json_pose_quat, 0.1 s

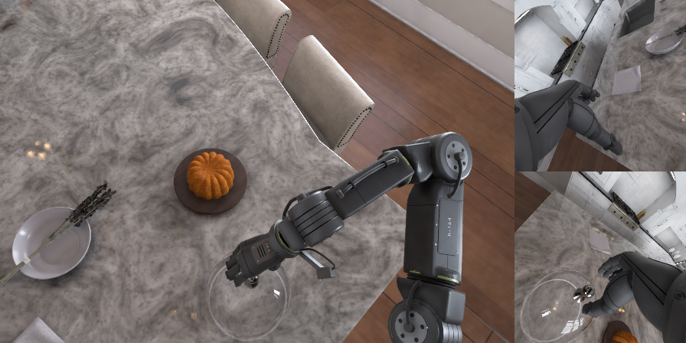R 366 -315 279, -1 0 -100, 94 35 -1, 60, tips 13 3 105, 18 76 105, 3 76 105, -10 76 102, -23 77 91. L 525 -34 358, 0 0 -100, -100 0 0, 81, tips 13 10 103, 18 -89 104, 3 -90 105, -11 -90 102, -24 -88 86. Camera 407 -148 1009, -5 -47 -88, -100 0 6
{"right": {"position": [0.366, -0.315, 0.279], "rotation": [0.004, -0.570, -0.822, 0.000], "gripper": 0.060, "thumb": [0.013, 0.003, 0.105], "index": [0.018, 0.076, 0.105], "middle": [0.003, 0.076, 0.105], "ring": [-0.010, 0.076, 0.102], "little": [-0.023, 0.077, 0.091]}, "left": {"position": [0.525, -0.034, 0.358], "rotation": [0.000, -0.707, 0.707, 0.001], "gripper": 0.081, "thumb": [0.013, 0.010, 0.103], "index": [0.018, -0.089, 0.104], "middle": [0.003, -0.090, 0.105], "ring": [-0.011, -0.090, 0.102], "little": [-0.024, -0.088, 0.086]}}

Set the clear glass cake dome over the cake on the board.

{"right": {"position": [0.372, -0.316, 0.279], "rotation": [0.001, -0.583, -0.812, 0.000], "thumb": [0.013, 0.004, 0.105], "index": [0.018, 0.075, 0.105], "middle": [0.003, 0.075, 0.105], "ring": [-0.010, 0.075, 0.102], "little": [-0.023, 0.078, 0.091]}}
